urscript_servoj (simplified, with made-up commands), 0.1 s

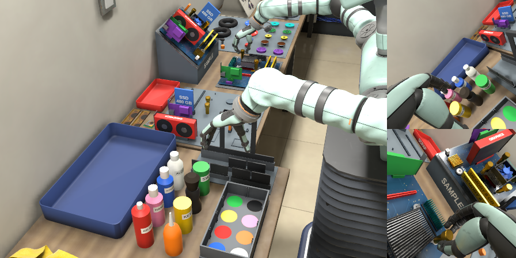R joints 63 87 -54 80 115 -54 4, 602 -462 63, -1 -1 -100, 96 27 -1, 22, tips 12 22 105, 20 57 105, 5 57 105. L joints 70 129 -46 123 -90 66 -173, 424 407 234, -6 0 -100, -100 0 6, 81, tips 13 10 103, 18 -89 104, 3 -90 105. Torso joints 157. Base. Camera 216 1151 841, 30 -76 -58, -94 -34 -4
right: servoj([1.1037, 1.5260, -0.9488, 1.3938, 2.0052, -0.9426, 0.0701])
right: rq_move(185)
right: set_thumb([0.012, 0.022, 0.105])
right: set_index([0.020, 0.057, 0.105])
right: set_middle([0.005, 0.057, 0.105])
left: servoj([1.2194, 2.2436, -0.8095, 2.1413, -1.5687, 1.1586, -3.0166])
left: rq_move(0)
left: set_thumb([0.013, 0.010, 0.103])
left: set_index([0.018, -0.089, 0.104])
left: set_middle([0.003, -0.090, 0.105])
set_torso([0.157])
set_base([0.000, 0.000, 0.0000])

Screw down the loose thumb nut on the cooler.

right: servoj([1.1060, 1.3845, -0.8195, 1.1028, 2.3935, -1.3026, -0.5411])
right: rq_move(218)
right: set_thumb([0.012, 0.028, 0.105])
right: set_index([0.020, 0.053, 0.105])
right: set_middle([0.005, 0.052, 0.105])
left: servoj([1.2182, 2.2420, -0.8090, 2.1402, -1.5701, 1.1592, -3.0163])
set_base([0.000, 0.000, -0.0001])
